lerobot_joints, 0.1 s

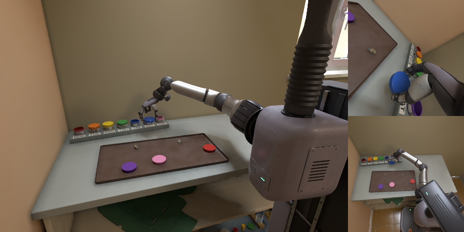R joints 121 105 76 83 -89 -70 -18, 382 -567 103, -1 0 -100, 100 -8 -1, 52, tips 13 7 104, 20 72 105, 5 71 105, -9 36 47. Torso joints 726. Base. Camera 410 374 461, -16 -92 -35, -99 17 0
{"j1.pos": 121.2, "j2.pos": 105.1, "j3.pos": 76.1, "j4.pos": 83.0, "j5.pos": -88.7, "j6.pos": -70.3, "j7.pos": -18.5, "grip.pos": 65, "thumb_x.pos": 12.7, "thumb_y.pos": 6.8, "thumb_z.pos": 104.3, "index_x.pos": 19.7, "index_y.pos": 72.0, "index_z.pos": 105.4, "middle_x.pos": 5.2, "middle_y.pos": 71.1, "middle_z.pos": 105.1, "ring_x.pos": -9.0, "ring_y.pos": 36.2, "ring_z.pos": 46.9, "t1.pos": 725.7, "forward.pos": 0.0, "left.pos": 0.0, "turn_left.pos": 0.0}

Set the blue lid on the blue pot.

{"j1.pos": 119.7, "j2.pos": 96.7, "j3.pos": 73.0, "j4.pos": 71.3, "j5.pos": -91.6, "j6.pos": -64.1, "j7.pos": -9.6, "grip.pos": 46, "thumb_x.pos": 13.7, "thumb_y.pos": 19.1, "thumb_z.pos": 103.4, "index_x.pos": 19.1, "index_y.pos": 66.2, "index_z.pos": 105.4, "middle_x.pos": 5.2, "middle_y.pos": 64.5, "middle_z.pos": 104.3, "ring_x.pos": -9.0, "ring_y.pos": 36.2, "ring_z.pos": 46.9, "t1.pos": 725.7, "forward.pos": 0.0, "left.pos": 0.0, "turn_left.pos": 0.0}
